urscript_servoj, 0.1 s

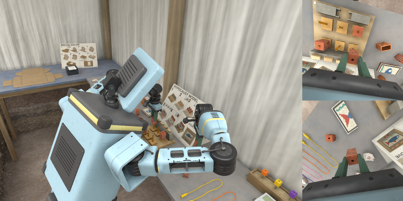R joints 131 51 -95 106 -80 93 -87, 488 -256 1004, 0 0 -100, 61 79 0, 29. L joints 129 30 -99 102 -80 85 -121, 492 114 970, 0 0 -100, 19 98 0, 29. Torso joints 405. Base. Camera -292 -731 1738, 58 65 -48, 76 -65 4
servoj([2.2892, 0.8878, -1.6663, 1.8584, -1.3891, 1.6237, -1.5120]) # right
rq_move(187) # right
servoj([2.2589, 0.5249, -1.7252, 1.7747, -1.3962, 1.4889, -2.1065]) # left
rq_move(187) # left
set_torso([0.405])
set_base([0.000, 0.000, 0.0000])

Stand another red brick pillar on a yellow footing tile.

servoj([2.2892, 0.8871, -1.6663, 1.8572, -1.3888, 1.6241, -1.5124]) # right
rq_move(203) # right
servoj([2.2150, 0.5243, -1.7458, 1.7806, -1.4422, 1.4531, -2.0991]) # left
rq_move(205) # left
